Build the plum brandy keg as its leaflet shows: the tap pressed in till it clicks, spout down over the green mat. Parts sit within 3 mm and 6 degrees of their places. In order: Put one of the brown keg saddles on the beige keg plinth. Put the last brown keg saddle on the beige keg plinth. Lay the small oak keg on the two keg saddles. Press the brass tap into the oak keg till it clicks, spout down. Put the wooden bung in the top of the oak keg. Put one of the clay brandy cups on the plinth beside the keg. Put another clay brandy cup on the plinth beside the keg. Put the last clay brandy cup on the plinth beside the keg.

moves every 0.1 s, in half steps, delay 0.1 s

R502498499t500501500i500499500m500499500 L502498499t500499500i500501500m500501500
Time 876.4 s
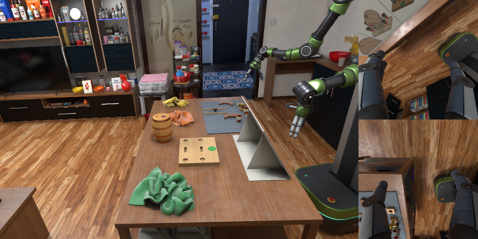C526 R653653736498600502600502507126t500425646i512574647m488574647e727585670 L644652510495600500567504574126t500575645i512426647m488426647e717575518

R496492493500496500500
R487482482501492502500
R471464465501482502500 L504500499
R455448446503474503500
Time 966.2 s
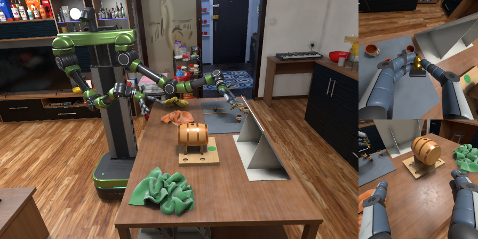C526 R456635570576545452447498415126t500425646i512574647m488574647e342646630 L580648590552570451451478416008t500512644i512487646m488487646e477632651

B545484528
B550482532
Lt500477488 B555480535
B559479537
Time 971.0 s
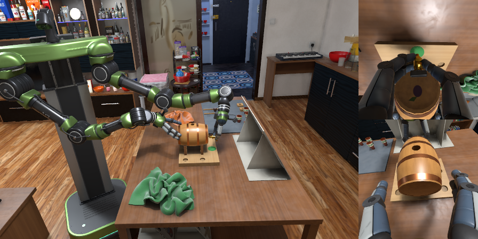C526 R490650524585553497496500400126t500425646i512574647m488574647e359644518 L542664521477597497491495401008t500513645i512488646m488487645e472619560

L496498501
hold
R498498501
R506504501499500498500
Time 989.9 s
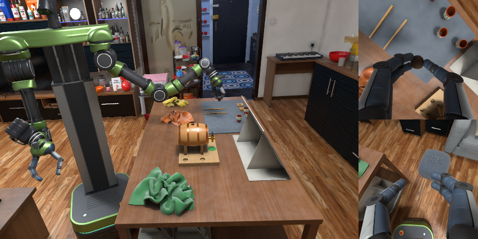C526 R354648441529573438408502460052t500465646i512534647m488534647e294655536 L559640607521597515558500418019t500518644i512482646m488482646e461625603

B440533435
B441533436
B443532439
B447529443
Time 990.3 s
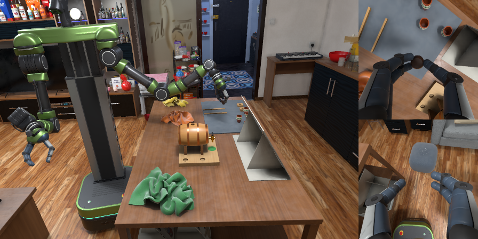C526 R331648467517573434403502477052t500465646i512534647m488534647e290655570 L564640592524597511542500409019t500518644i512482646m488482646e466625606

B453525449
B461521458
B470516468
B480510479
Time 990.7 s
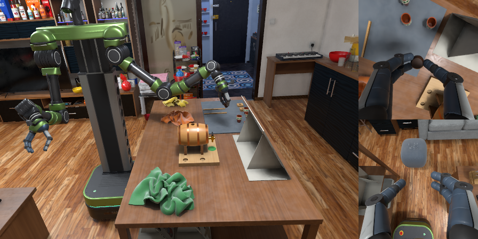C526 R317648491507573432400502492052t500465646i512534647m488534647e291655599 L565640580525597507528500404019t500518644i512482646m488482646e470625608

B490505489
hold
hold
hold
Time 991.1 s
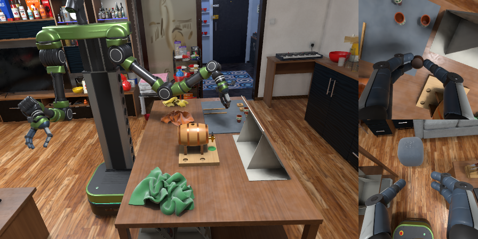C526 R313648498504573432400502496052t500465646i512534647m488534647e292655607 L565640577525597506524500403019t500518644i512482646m488482646e472625609

hold
hold
hold
hold
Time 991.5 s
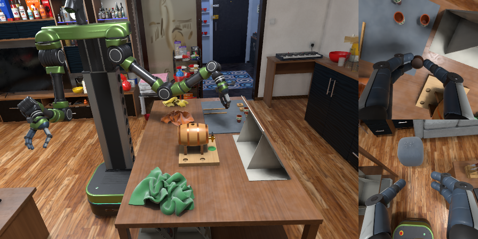C526 R313648497504573432400502496052t500465646i512534647m488534647e292655607 L565640576525597506524500403019t500518644i512482646m488482646e472625609

hold
hold
hold
hold
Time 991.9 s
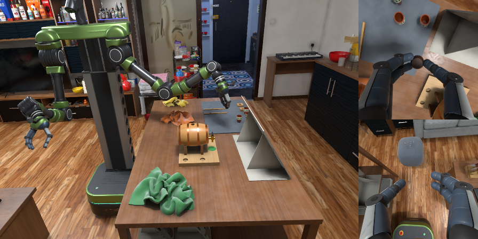C526 R313648497504573432400502496052t500465646i512534647m488534647e292655607 L565640576525597506524500403019t500518644i512482646m488482646e472625609

L487494490500502500500
L472488476500504500500
L450480453500508500500
L433476436500512500500
L419470422500514500500
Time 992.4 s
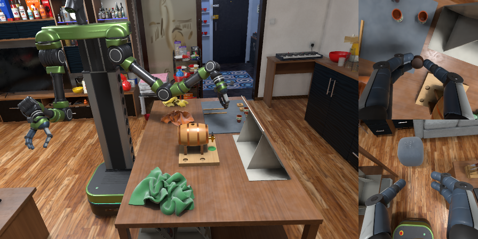C526 R313648497504573432400502496052t500465646i512534647m488534647e292655607 L562639573525597506522500402019t500518644i512482646m488482646e470626607

L411468415500516500500
L407468413500516500500
L407466413500518500500
L404468413498518501500
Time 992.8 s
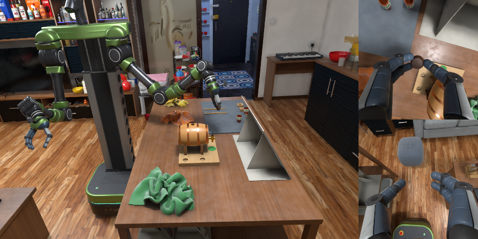C526 R313648497504573432400502496052t500465646i512534647m488534647e292655607 L548634559527596504513500401019t500518644i512482646m488482646e465629601

L404468413498518501500
L404470413498516501500
L403472414500516500500
L403476414500518500500
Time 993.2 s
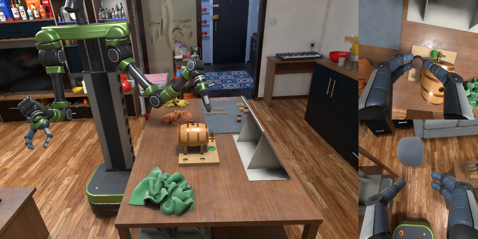C526 R313648497504573432400502496052t500465646i512534647m488534647e292655607 L532629543527596501503500400019t500518644i512482646m488482646e459631593

L404482416500520500500
L410500424500520500500
L422520435500518500500
L449534457
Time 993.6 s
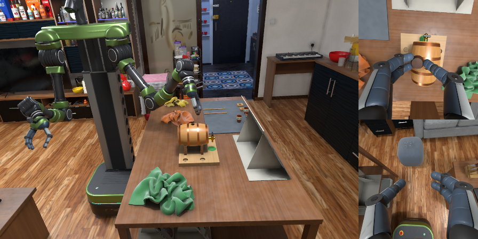C526 R313648497504573432400502496052t500465646i512534647m488534647e292655607 L516626528527596498492500400019t500518644i512482646m488482646e453632586

L475536479497506500500
L492530496
L497518503
L497508503
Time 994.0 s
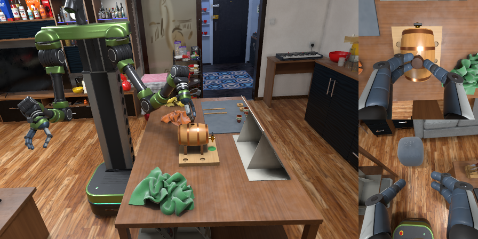C526 R313648497504573432400502496052t500465646i512534647m488534647e292655607 L509632523527596496487500401019t500518644i512482646m488482646e448635586

Lt500491497
hold
hold
hold
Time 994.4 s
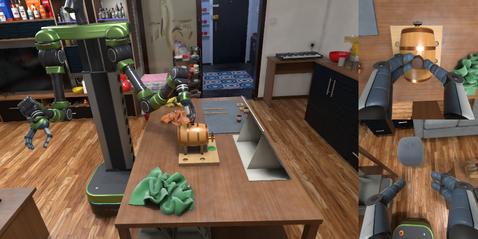C526 R313648497504573432400502496052t500465646i512534647m488534647e292655607 L509634523527596496486499401019t500518644i512482646m488482646e447636586

L500498500503500500500
L500498497510502502500
L501500494513502503500
L499502496513502503500
L499504498
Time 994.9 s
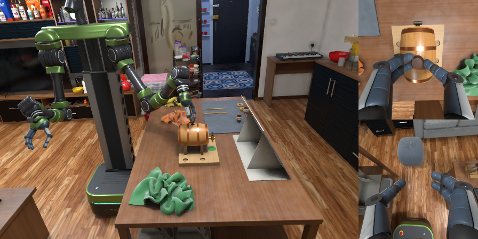C526 R313648497504573432400502496052t500465646i512534647m488534647e292655607 L509634522526597500486504401019t500518644i512482646m488482646e448635585

L498506501
L498510501
L498512504
L497512503
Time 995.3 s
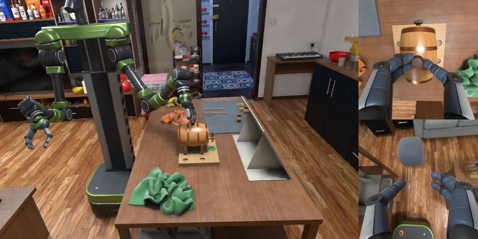C526 R313648497504573432400502496052t500465646i512534647m488534647e292655607 L510636522525597503485506401019t500518644i512482646m488482646e448634584

L497512503
L498512501
L498512501
L498510501
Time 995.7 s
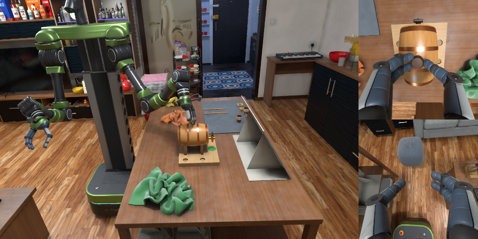C526 R313648497504573432400502496052t500465646i512534647m488534647e292655607 L509638522525597503485506401019t500518644i512482646m488482646e447635584

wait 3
Lt500493498i500506498m500508497
Lt500498499i500502499m500503499
Lt500501500i500499500m500499500
Lt500502500i500498500m500498500
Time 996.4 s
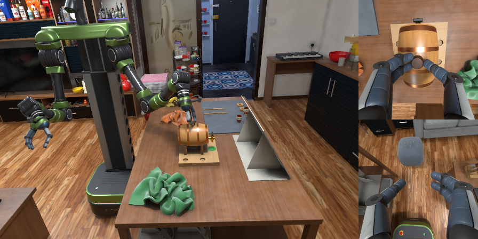C526 R313648497504573432400502496052t500465646i512534647m488534647e292655607 L509639522525597502485506401021t500520645i512481646m488481646e447636585

Lt500503500i500497500m500497500
Lt500504500i500496500m500496500
Lt500512500i500488500m500488500
Lt500512500i500488500m500488500
hold
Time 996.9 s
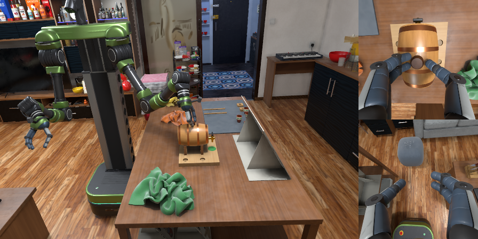C526 R313648497504573432400502496052t500465646i512534647m488534647e292655607 L509639522525597502485506401033t500525645i512476646m488475646e447636585

Lt500505500i500495500
Lt500502501m500498500
hold
L498494504
L497480503
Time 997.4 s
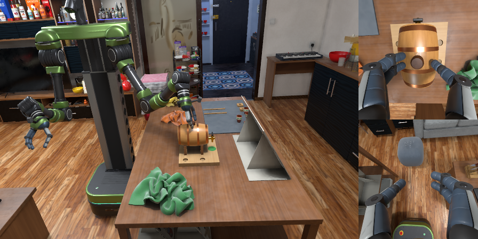C526 R313648497504573432400502496052t500465646i512534647m488534647e292655607 L509639522525597502485506401051t500535645i512467646m488466646e447636585

L497460503
L501434507500500497500
L511420517499498496500
L537432542499494493500
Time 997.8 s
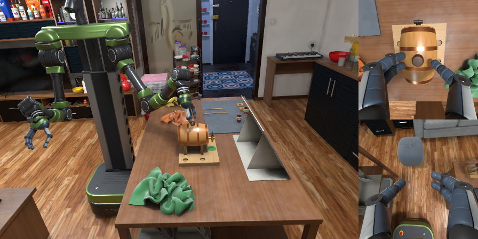C526 R313648497504573432400502496052t500465646i512534647m488534647e292655607 L509634522526597502485506401051t500535646i512466646m488466646e448634583

L566458567497490490500
L587490589498488488500
L595510595498490488500
L595526598498490488500
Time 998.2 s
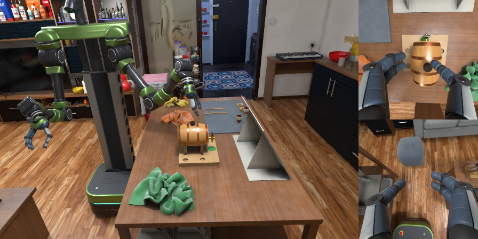C526 R313648497504573432400502496052t500465646i512534647m488534647e292655607 L519626531531595502490506401051t500535646i512466646m488466646e454631586

L593534597498490488500
L591538596498490488500
L589538598498490488500
L589538598498490488500
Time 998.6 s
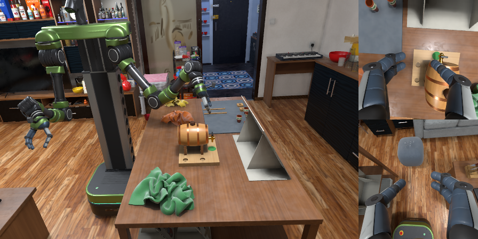C526 R313648497504573432400502496052t500465646i512534647m488534647e292655607 L535631547536593504496505400051t500535646i512466646m488466646e458633595

L588540599500490487500
L588540599500490487500
L588540599500490487500
L588540599498490488500
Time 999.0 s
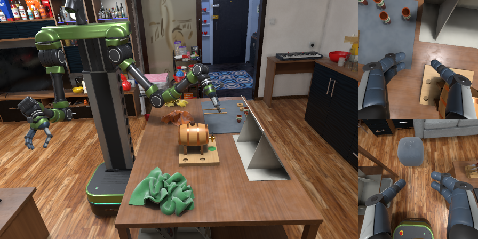C526 R313648497504573432400502496052t500465646i512534647m488534647e292655607 L551638564542591505502505400051t500535646i512466646m488466646e460635604

L585540599498490488500
L585542599497490487500
L583544600498490486500
L582546598498490486500
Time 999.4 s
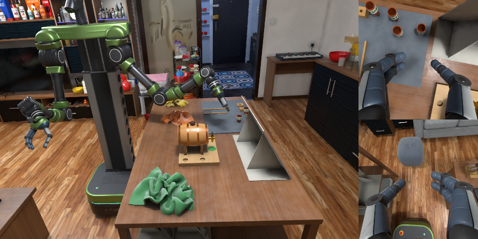C526 R313648497504573432400502496052t500465646i512534647m488534647e292655607 L566646580547588507509503400051t500535646i512466646m488466646e463634612

L581550597498490486500
L576558585498490486500
L569564573500492487500
L549560550499494490500
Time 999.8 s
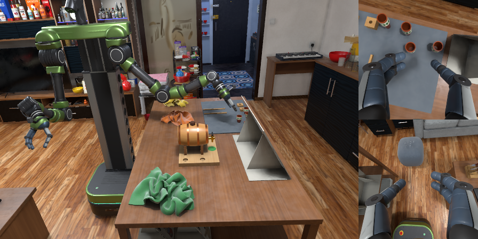C526 R313648497504573432400502496052t500465646i512534647m488534647e292655607 L581655596553584509515501401052t500535646i512466646m488466646e466632619

L530550530
L515534511
L505518503
L501508502
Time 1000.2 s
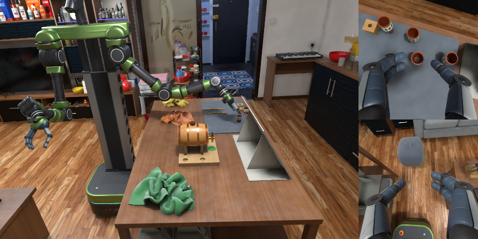C526 R313648497504573432400502496052t500465646i512534647m488534647e292655607 L588664603556582510517501402052t500535646i512466646m488466646e468630621

hold
hold
hold
L500510503
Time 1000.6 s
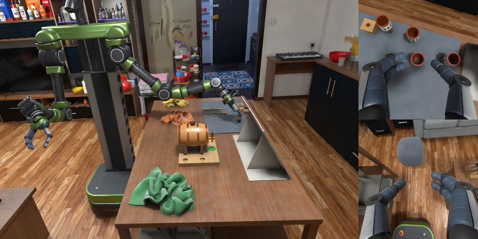C526 R313648497504573432400502496052t500465646i512534647m488534647e292655607 L589665603556582510517501402052t500535646i512466646m488466646e468630621

L504522505497498500500
L508538506
L511544507
L509540505
